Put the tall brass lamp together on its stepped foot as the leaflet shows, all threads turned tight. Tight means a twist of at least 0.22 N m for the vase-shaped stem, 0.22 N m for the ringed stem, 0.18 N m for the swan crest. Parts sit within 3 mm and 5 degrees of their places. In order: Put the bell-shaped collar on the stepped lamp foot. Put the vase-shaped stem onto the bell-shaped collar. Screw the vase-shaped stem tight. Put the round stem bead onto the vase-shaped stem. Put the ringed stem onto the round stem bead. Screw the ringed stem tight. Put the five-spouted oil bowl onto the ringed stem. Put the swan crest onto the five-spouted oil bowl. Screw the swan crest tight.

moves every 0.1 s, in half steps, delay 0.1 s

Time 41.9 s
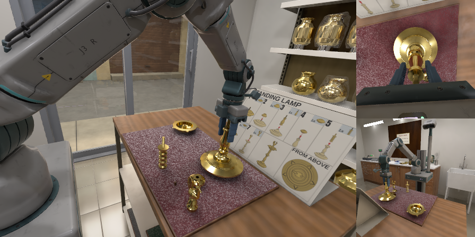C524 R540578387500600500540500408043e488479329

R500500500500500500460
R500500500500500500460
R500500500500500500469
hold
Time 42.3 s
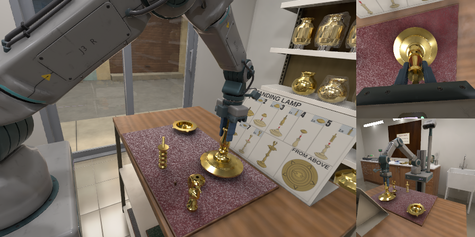C524 R540578387500600500540500408029e488479329

R500500500500514500500
R500500500500558500500
R500502500500602500500
R499502498500624500500
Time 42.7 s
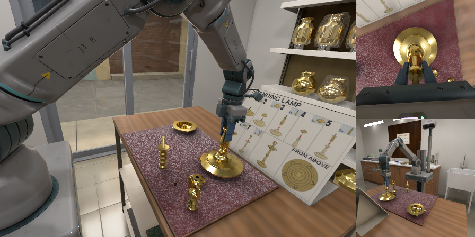C524 R540578387500600500516500401029e487479330

R501504498500628500500
R501504498500628500500
R501504498499628498500
R501504496499628498500
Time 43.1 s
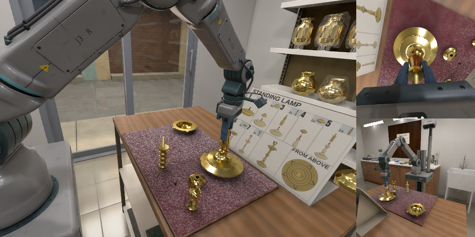C524 R540578387500600501434500425029e483476336

R499504496500628500500
R498504494500628500500
R498504494498628501500
R498504494498628501500
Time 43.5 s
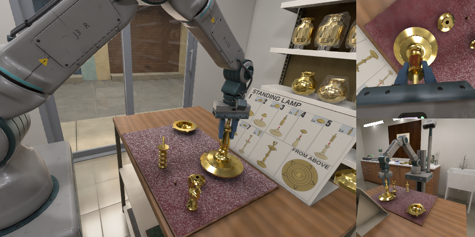C524 R541578388500600501400500503029e479475343

R496504495498628501500
R496504495500626500500
R496504495500626500500
R496504495500628500500
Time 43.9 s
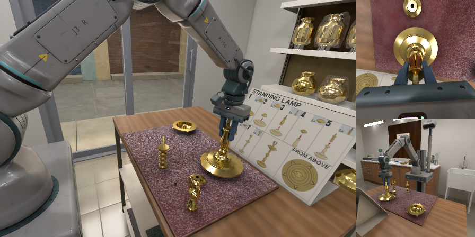C524 R541578387501600500439500579029e475475350

R494504495500628500500
R494504495500628500500
R495504497501628502500
R495504497501628502500
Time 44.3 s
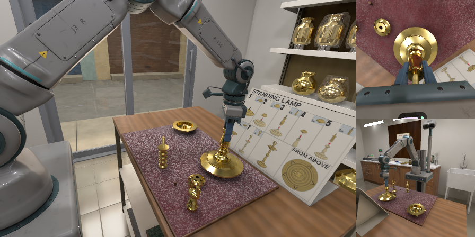C524 R541578387501600500522500597029e471475356

R495504497500628500500
R496504499500628500500
R496504499500628500500
R498504499500626500500e479518542
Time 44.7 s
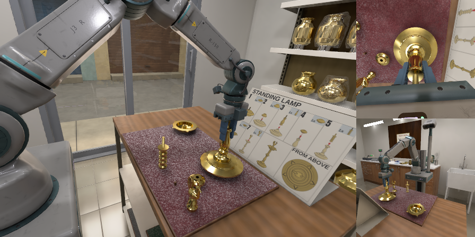C524 R541578387500600500590500544029e467477363

R498504501500626500500
R498504501500628500500
R498504501500622500500
R500504500498606501500
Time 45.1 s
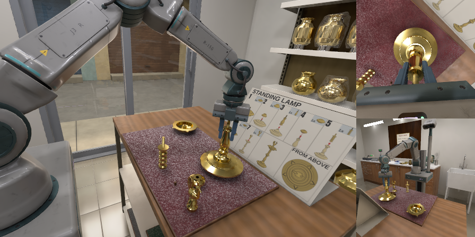C524 R540578387500600501591500459029e463481370

R500504500498586501500
R500504500500566500500
R500504500500550500500
R502504499500536500500
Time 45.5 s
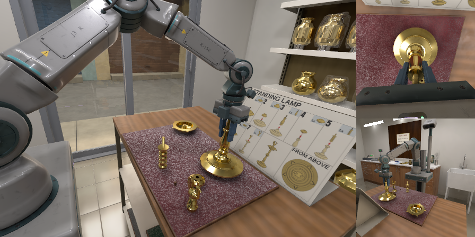C524 R540578387500600500556500417029e461484375

R502504499500528500500
R502504499500522500500
R502504499500516500500
hold
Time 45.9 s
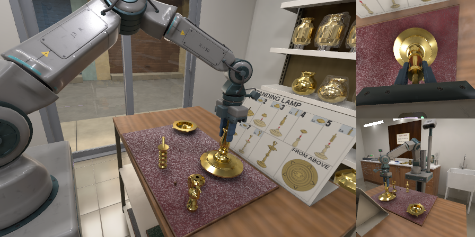C524 R540578387500600500540500408029e460485377

hold
R500500500500500500500
hold
hold
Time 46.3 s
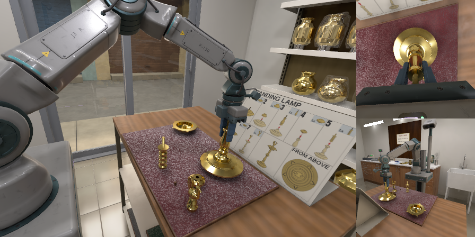C524 R540578387500600500538500407029e460485377

hold
hold
R502500499500500500525
hold
hold
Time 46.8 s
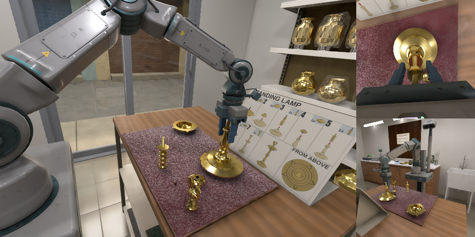C524 R540578387500600500538500407054e460485377

hold
R500488500500502500500
R499464498
R499438496498484501500
R493424490499454502500
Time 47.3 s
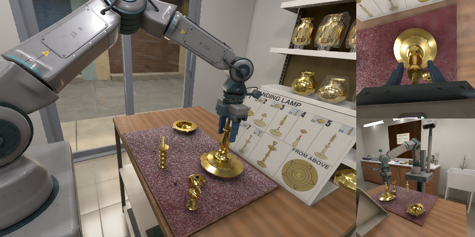C524 R541576387500600500537500407054e460484376

R485428477497424505500
R476442461495404506500
R469462451493392506500
R465480446493388504500
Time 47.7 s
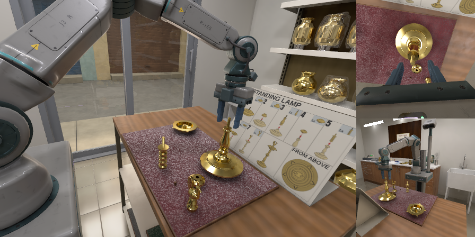C524 R538562383499600498574500433054e457475369

R465498446493386504500
R465512450492386502500
R468524455492386500521
R471534465493386498500
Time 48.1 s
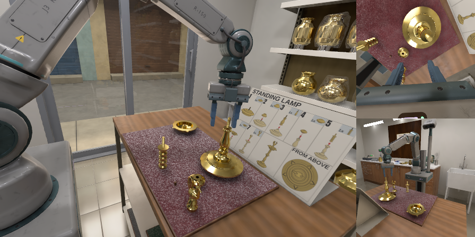C524 R531560372501600493600500505054e453465359

R474542474493386498500
R477548484495386497500
R475552493494386495500
R475552499496386495500
